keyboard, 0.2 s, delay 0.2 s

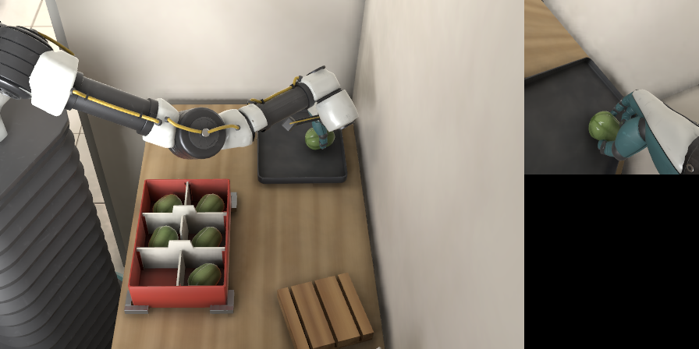R 134 1098 1114, 9 99 11, -22 -9 97, 28, tips 15 16 124, 15 75 125, 6 43 69, -10 40 62, -21 40 55. Base. Camera 1140, 0 74 67, 100 0 0

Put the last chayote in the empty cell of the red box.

> r15 x15 middle 0 0 -1 ring 0 0 -1 little 0 1 -1
